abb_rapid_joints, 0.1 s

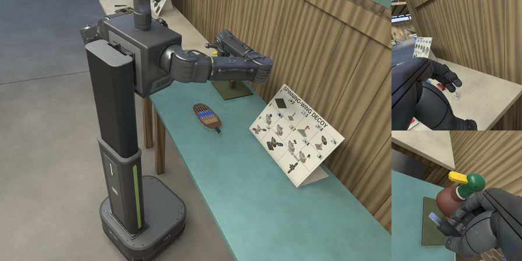R joints 81 34 -89 108 54 -62 46, 526 -25 1086, 3 -3 -100, 82 57 1, 11, tips 13 27 104, 20 50 105, 6 50 105, -9 36 47, -18 35 43. L joints -4 60 2 113 19 -49 86, 545 429 1086, 57 -22 -79, -66 -69 -29, 50, tips 12 -7 104, 20 -70 105, 6 -70 105, -8 -34 55, -18 -33 50. Torso joints 855. Base. Camera -621 -886 1888, 56 48 -67, 70 -71 8
T_ROB_R: MoveAbsJ [81.4,34.0,-89.1,108.0,54.1,-62.0,46.1], vmax, fine, tool0;
T_ROB_R: g_MoveTo 10.6;
T_ROB_R: Set_thumb [13.0,26.5,104.0];
T_ROB_R: Set_index [20.2,49.5,105.2];
T_ROB_R: Set_middle [5.5,50.0,105.2];
T_ROB_R: Set_ring [-8.8,35.8,46.8];
T_ROB_R: Set_little [-18.3,35.2,42.5];
T_ROB_L: MoveAbsJ [-4.1,60.3,1.8,112.6,19.2,-48.7,85.5], vmax, fine, tool0;
T_ROB_L: g_MoveTo 50.1;
T_ROB_L: Set_thumb [12.3,-7.5,104.0];
T_ROB_L: Set_index [19.9,-70.1,105.2];
T_ROB_L: Set_middle [5.7,-70.4,105.5];
T_ROB_L: Set_ring [-8.3,-34.0,55.3];
T_ROB_L: Set_little [-17.9,-33.1,49.9];
Set_torso [854.6];
Set_base [0.0,0.0,0.0];

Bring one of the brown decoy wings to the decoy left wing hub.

T_ROB_R: MoveAbsJ [81.0,31.9,-88.7,103.8,50.2,-66.6,53.8], vmax, fine, tool0;
T_ROB_R: g_MoveTo 0.0;
T_ROB_R: Set_thumb [14.7,43.4,98.2];
T_ROB_R: Set_index [18.7,40.9,101.3];
T_ROB_R: Set_middle [5.2,41.3,100.7];
T_ROB_R: Set_ring [-9.0,36.0,46.6];
T_ROB_R: Set_little [-18.0,35.2,42.5];
T_ROB_L: Set_thumb [12.4,-7.5,104.0];
T_ROB_L: Set_index [19.5,-70.2,104.9];
T_ROB_L: Set_ring [-8.3,-34.2,55.5];
T_ROB_L: Set_little [-17.7,-33.1,50.0];
Set_base [0.1,0.1,0.0];
